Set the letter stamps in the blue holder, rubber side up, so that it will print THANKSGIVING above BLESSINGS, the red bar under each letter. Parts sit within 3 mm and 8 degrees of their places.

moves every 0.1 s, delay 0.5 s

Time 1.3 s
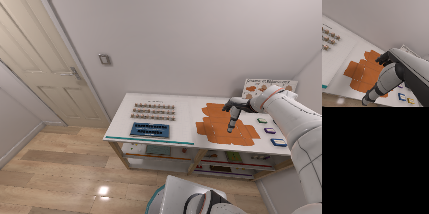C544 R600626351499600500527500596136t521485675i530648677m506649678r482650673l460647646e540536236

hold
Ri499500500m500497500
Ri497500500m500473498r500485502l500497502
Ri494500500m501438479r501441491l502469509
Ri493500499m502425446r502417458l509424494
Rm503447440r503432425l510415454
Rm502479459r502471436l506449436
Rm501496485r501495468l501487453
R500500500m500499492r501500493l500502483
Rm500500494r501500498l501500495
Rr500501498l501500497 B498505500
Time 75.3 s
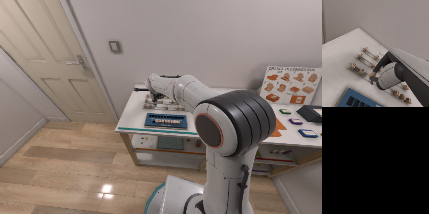C544 R492641401500600500508500600004t521549676i522586678m509563599r486557588l470557579e534542280

R498499462m500500496r499502498
R499500468
R500501473m500501498r500502499l500500499
R499502480
R499503485
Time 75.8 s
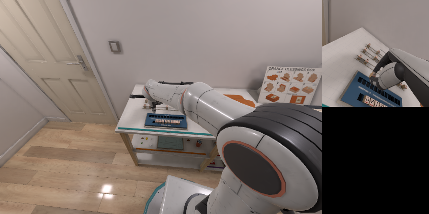C544 R490639382500600501508499600004t522549676i522586678m509563593r486558582l469559574e539537265

R500502492
R501500497
hold
hold
R501506498502501500500
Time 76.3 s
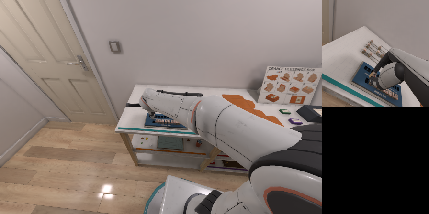C544 R490639367500600501508499600005t522549676i522586678m509564589r486560580l469559572e544535254

R501512496505501500500
R501513497
R501510498502500500500
R500508500
R501507499
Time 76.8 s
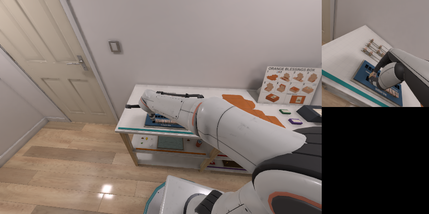C544 R490640366500600500508500600005t522549676i522586678m509564589r486560580l469559572e544535253

R501508499
R501508499
R500505500
hold
hold
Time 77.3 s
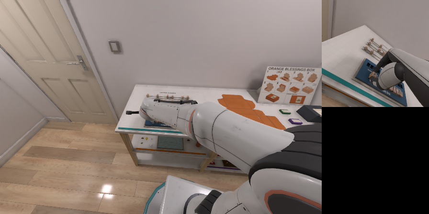C544 R490646365500600505509495599005t522549676i522586678m509564589r486560580l469559572e543535254

Rt501506498i501494498r500501499
R501499499t500502499i500498499r500500499
Rt500499500i500501500r500499500
Rt500499500i500501500r500500501
R501498500t500498500i500502500
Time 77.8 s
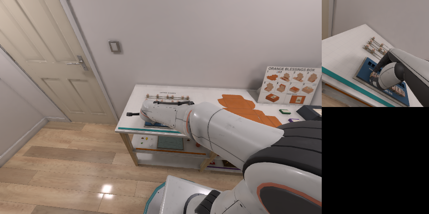C544 R490649365500600505509495599005t521549676i522586678m509564589r486560580l469559572e542535255

R501497500t500499500i499500500
R501491500t500496500i499503500
R502484500t500490500i499509500m500500503r500497504l500499502
R507481504t500490500i500508500m500498510r500496505l501497508
R515484510499500500500t500493500m500499507r500498509l501498505
R524491517m500497507r500500507l502497505
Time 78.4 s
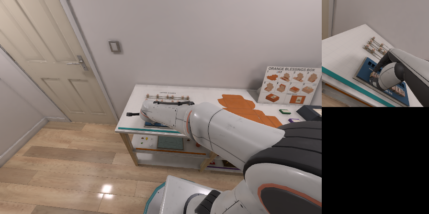C544 R490649365500600505509495599008t521547676i522589678m509564589r486560580l469559572e543535255

R531496523499500500500m500498506r500500506l501498504
R537499527499500500500
R540499530499500500500m499500503r500500503l500500502
R542500530m499501502l500501502
R542499530500500500500m500501502
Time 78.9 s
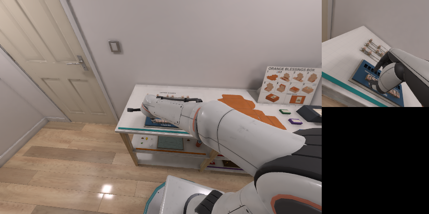C544 R493642367500600505509495599022t521536676i522597678m509562597r486557586l469556578e545535253

R542499530m500501502l500501502
R542499530500500499500m500501502
R538500527
R534500524
R526502518500500500500
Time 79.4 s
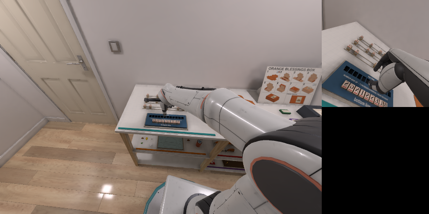C544 R511641382500600502508498600022t521536676i522598678m509560603r486557594l470555583e544535258

R518503512
R509502506
hold
R500499499
hold
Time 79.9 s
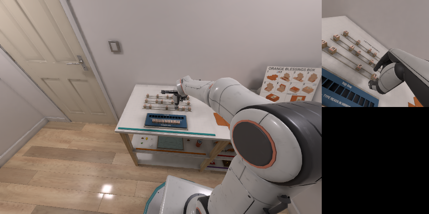C544 R530641396500600500508500600023t521536676i522598678m509561605r486557594l469556585e545537269

hold
hold
hold
R500499498
hold
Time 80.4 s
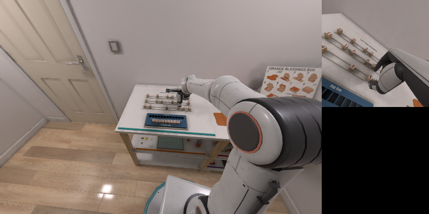C544 R536643401500600500508500600023t521536676i522598678m509561605r486557594l469556585e546538273

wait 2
R500506499t500504500i499495500
R501513499
R501516499t500504500i500495500
R501513499500500500500t500503500i500494500
R500509499t500503500i500494500
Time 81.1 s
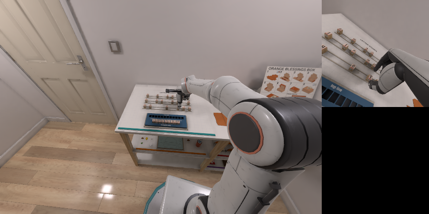C544 R536643401500600501508499600023t521536676i522598678m509561605r486557594l469556585e546538273

R500505499t500503500i500494500
Rt500503500i501494500
Rt500503500i501494500
Rt500504500i501494500
R501498499t500499500i500498499
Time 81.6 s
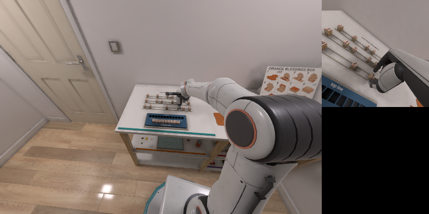C544 R536649401500600500508500600015t521540676i522592678m509561605r486557594l469556585e546539275

R501493499t500503499i500495498m500500499r500500499l501500499
R501486499t501507498i501492497m500500496r500500496l501500496
R500480498t501511497i501491497m500499495
R501478496m500500495r500500496l501501496
R503481488m500500495r500500496l501501496
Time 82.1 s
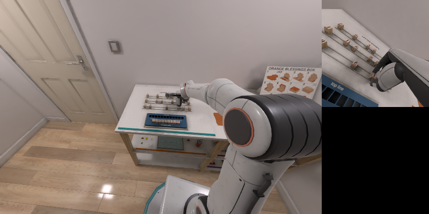C544 R536650401500600500508500600007t521544677i522584679m509561605r486557594l469556585e546539276

R505483479m500500496r499500496
R505490472m500500496r499501496l500501497
R505495471m500500496r500501496l500501497
R506498470
R506498470m500500496r500501496l500501497
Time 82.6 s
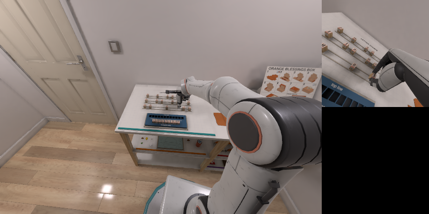C544 R536643400500600500508500600006t521544676i523582678m509561601r486557590l470556580e546538272

R506499472
R505500475m500501496r499502498l500501498
R504502480
R503503485m500502498r499502499
R502502492
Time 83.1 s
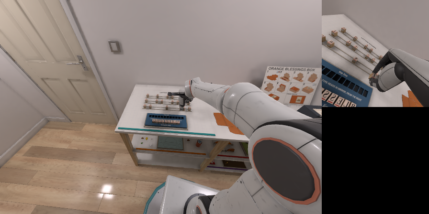C544 R538639389500600501508499600006t521545676i523582678m509562595r486558584l470558575e547535258

hold
hold
hold
hold
hold
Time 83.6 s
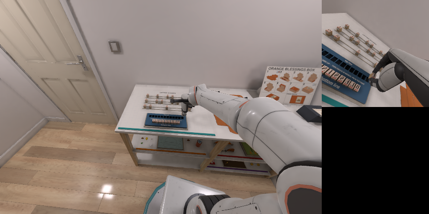C544 R541639375500600501508499600007t521545676i522582678m509564590r486560580l469559573e548534247

R500505501498501500500
R500511503497502499500
R500513503
R500510500499500500500
R500508499
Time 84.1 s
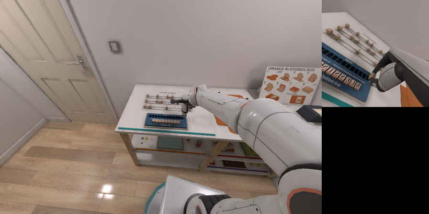C544 R541640375500600500508500600007t521545676i522582678m509564589r485560580l469559573e548534246

R501507499
R501508499
R500509499
R500506499
hold
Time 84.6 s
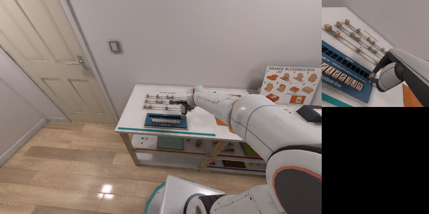C544 R541645375501600496509503600007t521545676i522582678m509564589r485560580l469559573e548535251

hold
hold
Rt501505499i501495499
R501498500t500501500i500499500
Rt500499500i500501500
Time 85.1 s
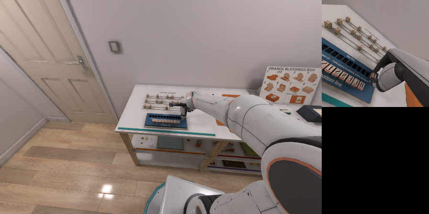C544 R541649375501600497509503600007t521545676i522582678m509564589r485560580l469559573e548535253

Rt500498500i500501500
R500499499t500498500i500502500
R500497499t500501500i500499500
R500491499t500496500i499505500m500500501r500500501l500500501
R501485501t500491500i499513500m500501505r500498506l500500504
R503482507t500492500m500498509r500498505l500499505
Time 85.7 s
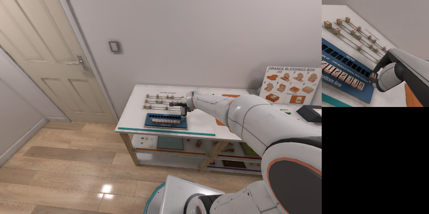C544 R541648375501600497509503600009t521543676i522584678m509564589r485560580l469559573e548535253

R506484515t500497501m499497511r501496506l501497507
R510491525501500500500m499498508r500499507l501498504
R513497534t500501500m500500503r500500506
R514500538m500500503r500501505l500500502
R514500539m500500503l500500502
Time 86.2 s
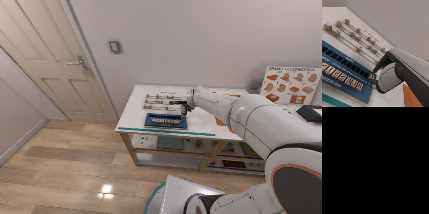C544 R541644376501600497509503600021t521536676i522593678m509565593r486559584l469559575e548535252

R515499540m500500503l500500502
R515499539502500500500l501500502
R515500538
R515499538502500500500l501499501
R514499538l500499501
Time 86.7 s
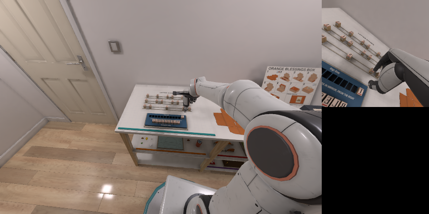C544 R546641390501600497509503600023t521536677i522598678m509562602r486557592l469557581e548536263

R515499539502499500500
R515499538
R514499536503500500500
R510502528l501500500
R507504519
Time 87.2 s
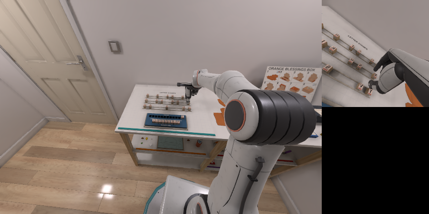C544 R553641412500600497509503600023t521536677i522598678m509562605r486557594l470556584e550542283

R504502509
hold
hold
hold
R500507499t500503500i499496500
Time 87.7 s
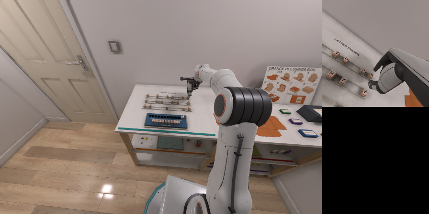C544 R560642432500600499508501600023t521536677i522598678m509562605r486557594l470556584e553552299

R500513499t500505500i499494500
R500516499i500493500
R500512499t500504500i501493499
R501508499t500504500i501493499
R501505499t500504500i500494500
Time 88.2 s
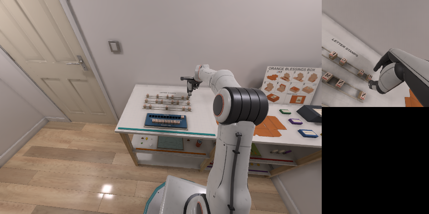C544 R561642434500600500508500600023t521536677i522598678m509562605r486557594l470556584e554553301

Rt500504500i500496500
Rt500504500i500496500
Rt500499500i501495500
R500498499t500502499i500496499
R500493499t501507498i501494498m500500497r500500497l500500497
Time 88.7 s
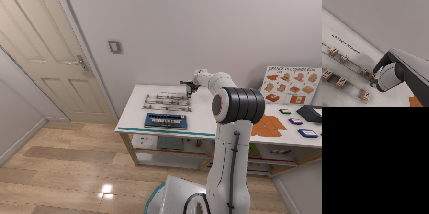C544 R561650434500600500508500600010t521543677i522587678m509562605r486557594l470556584e554554303

R500486499t501512497i501492497m500500495r500500496l501500496
R500480498r500500496
R499479495i502491497m500500495r500500496l501501496
R495480487m500500496r500500496
R490484476m500500496r500500496l501501497
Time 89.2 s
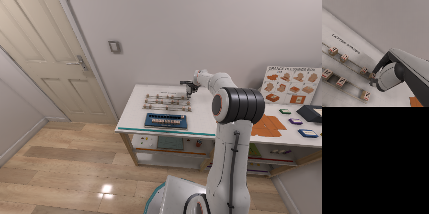C544 R561650434500600500508500600007t521544677i522583678m509562605r486557594l470556584e554554303

R486490466i501491497m500500496r499501496l500501497
R483495459
R482498456m500500496r500501496l500501497
R482499457m500500496l500501497
R482499457
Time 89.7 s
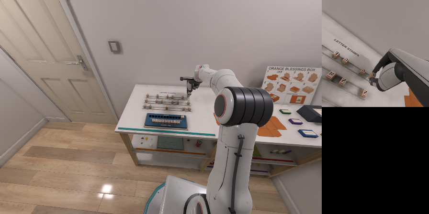C544 R559640430500600500508500600006t521546676i523583678m509562597r486557587l470557578e553551298

R481499457m500501497r499502498l500501498
R481499456
R482499456
R483499459r500502499
R484499462
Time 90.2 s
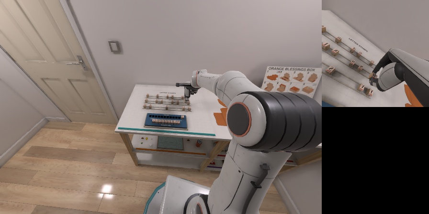C544 R550639409500600501508499600006t521546676i523583678m510562591r486558581l469558573e549541279

R487500468
R489500474
R492501482
R494503487
R497502493
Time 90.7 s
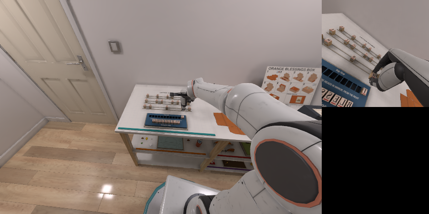C544 R541638386500600501508499600006t521546676i523583678m510563589r486560579l469559572e548535259

hold
hold
R501500499
R501501499
R501505500499501500500
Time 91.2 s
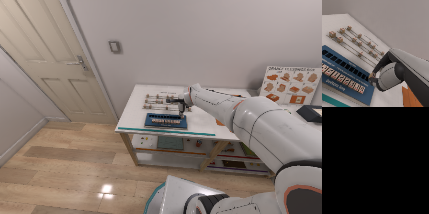C544 R536639376500600501508499600006t521546676i523583678m510563589r486561579l469559572e548534248

R500510502497503500500
R500512502
R500510500
R500507499
R500507499
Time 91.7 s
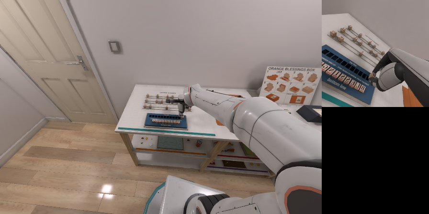C544 R536640375500600500508500600006t521546676i523583678m510563589r486561579l469559572e548534248

R501509499t502510498
R501509499
R501506499
hold
hold
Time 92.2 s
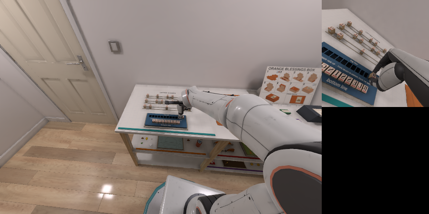C544 R536645376500600497511503599006t521546676i523583678m510563589r486561579l469559572e547535252

hold
R500499500
Rt501505499i501495499
R500498499t501500500i500500501
Rt500499500i500501500
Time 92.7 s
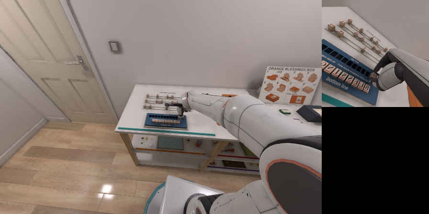C544 R536649375500600497511503599006t522546677i523583678m510563589r486561579l469559572e547535254

Rt500498500i500501499
R501499500t500498500i500502499
Rt500497500i499503500
R501495499t500496500i499505500m500500502r500499501l500499501
R500487499t500491500i499510500m500499507r500498506l500498505
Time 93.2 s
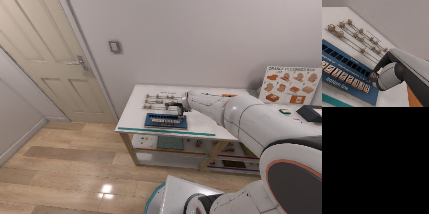C544 R536648375500600497511503599008t522545677i523585679m510563589r486561579l469559572e547535254

R497482503t499494500i499509500m500499506r500498505l501496506
R492484509m499499510r500498509l501498507
R485489516m499501506l501499504
R477494523501499500500m499501505r500499506
R471498529m500500503l501500502
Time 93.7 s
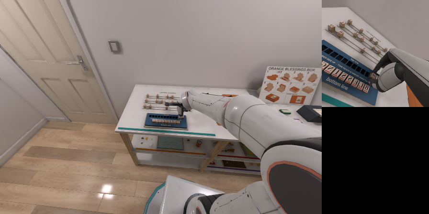C544 R536647375500600497511503599015t522540677i522589678m510563590r486560580l469559572e547535253

R468500533m500500503r500500503l501500502
R466500536m500500503l500500503
R466500535m500500503
R465499536l500500502
R466499535502499500500
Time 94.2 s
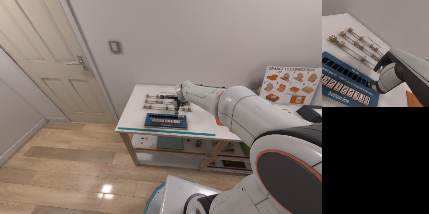C544 R528641384501600498510502599024t521535677i521598678m509563601r486557591l469556580e546535257

R465499536
R466499535502500501500
R466498535
R466498535
R466499535502499501500
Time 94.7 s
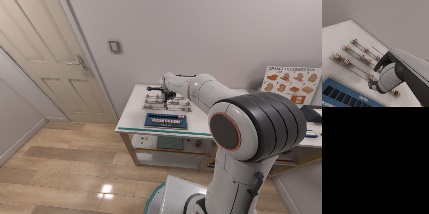C544 R509641403501600497510503600023t521535677i521598678m509562605r486557594l469555584e539540277

R466499535
R468498534
R470498531
R476500525
R483503518
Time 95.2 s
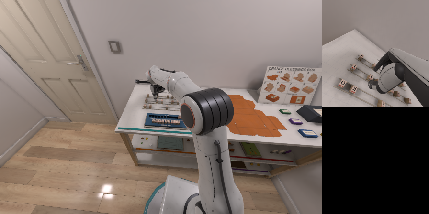C544 R491641421501600498509502600023t521535677i521598678m509562605r486557594l469555584e530551295

R490503510503499501500
R496501504
R500498500501500500500
hold
hold
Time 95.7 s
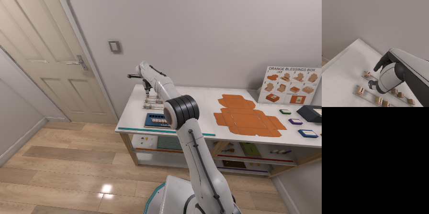C544 R474642439500600498508502600023t521535677i521598678m509562605r486557594l469555584e519569311

hold
hold
hold
hold
R501498499
hold
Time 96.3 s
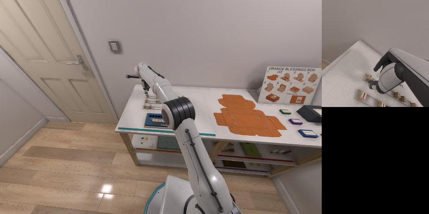C544 R472643441500600500508500600023t521535677i521598678m509562605r486557594l469555584e518573314

hold
R501499499
R501500499t500504500i500497500
R501506499t500506500i500495500
R501512499i500494500
R501515499t500505500i500494500
R500512499t500505500i500494500
R500508499i500494500
R500504499t500505500i500494500
R501501499t500505500i501494500
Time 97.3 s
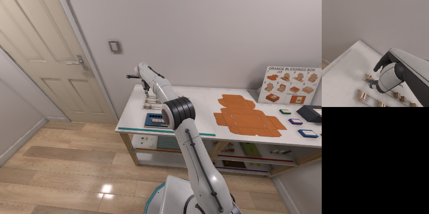C544 R472644441500600500508500600019t521539677i522596678m509562605r486557594l469555584e518574314

Rt500500499
Rt501504498i501495498m500500499
R501498499t501508497i501492497m500500496r500500496l501501497
R501492498t501512497i501491497m500499495l501501496
R501486498m500500495r500500496
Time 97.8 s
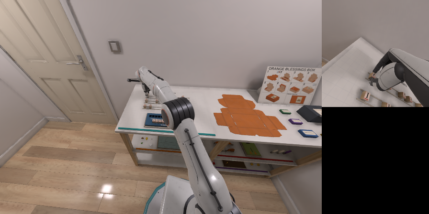C544 R472650441500600500508500600007t521545677i522586679m509562605r486557594l469555584e517574314

R501480498m500500495r500500496l501501497
R503479497t501510498m500500496r499500496l501501497
R509480489m500500496r499500496l500501497
R517482480m500500496r500501496l500501497
R525488471
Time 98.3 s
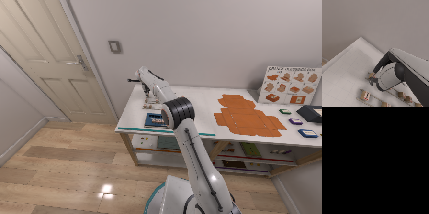C544 R472649441500600500508500600005t521546676i522584678m509562602r486557590l470556582e518574314

R531494465m500500496r500501496l500501497
R533498462
R534498462m500501496r499501497l500501497
R534499461
R533499462m500501498r500502499
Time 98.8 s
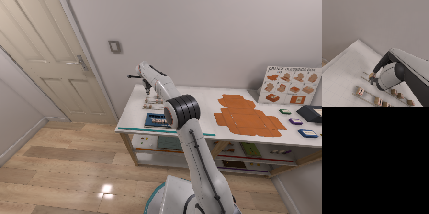C544 R476640437500600500508500600005t521547677i522584678m509562595r486558585l470558577e521566309

R533499463
R534499462r500502499
R534499462
R533499463
R534499463
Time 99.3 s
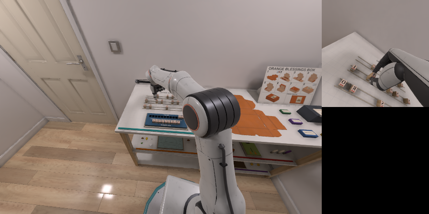C544 R493639418500600501508499600005t521547677i522584678m509563590r486559580l469559573e532548290

R534499462
R531498465
R527498469
R523499474
R519500480
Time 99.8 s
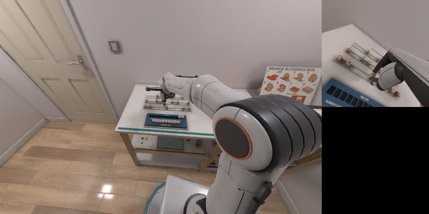C544 R511639398500600501508499600006t521547677i522584678m509564589r486561579l469559572e541538271

R514501485
R510502490
R505502494
R502500498
hold
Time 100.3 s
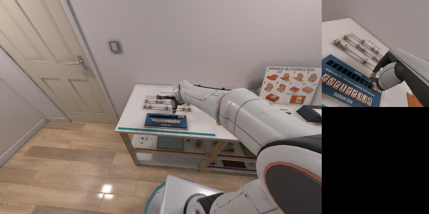C544 R526639380500600501508499600006t521547677i522584678m509564589r486561579l469559572e547535253

hold
hold
hold
R500500500
hold
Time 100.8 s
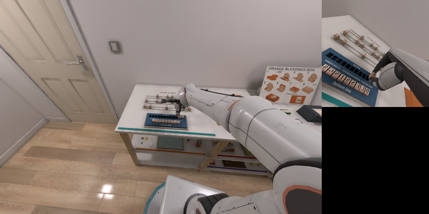C544 R530640375500600500508500600006t521547677i522584678m509564589r486561579l469559572e548534248

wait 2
R501505499502501499500
R500511499503502499500
R499512498
R500510499
R501508499
